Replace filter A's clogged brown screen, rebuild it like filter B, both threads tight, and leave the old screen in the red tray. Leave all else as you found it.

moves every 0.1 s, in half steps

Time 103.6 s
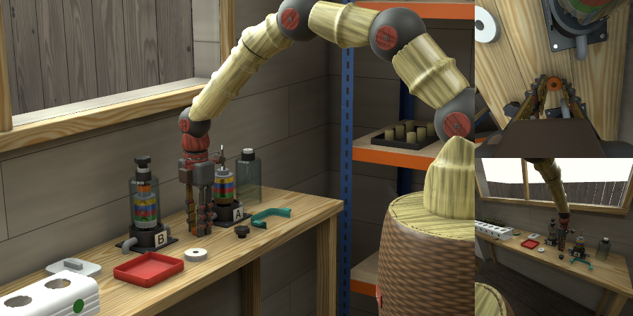C514 R471663723500600500430500571032e537525677

hold
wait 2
R503496498500500500540
hold
hold
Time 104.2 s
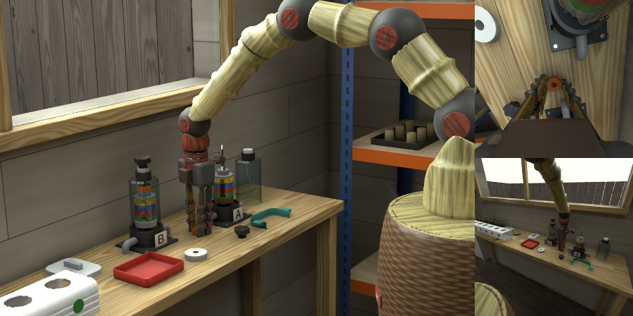C514 R471663723500600500430500571032e537524677

hold
hold
hold
hold
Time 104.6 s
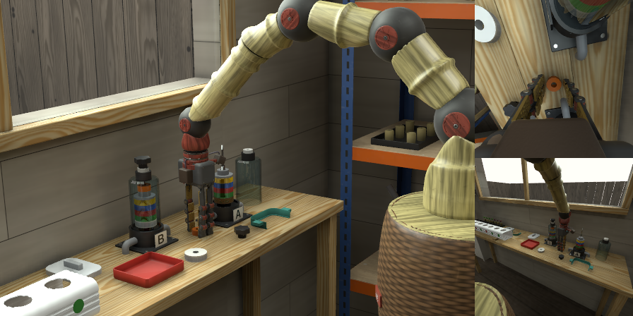C514 R471663723500600500430500571047e537524677

hold
hold
hold
hold
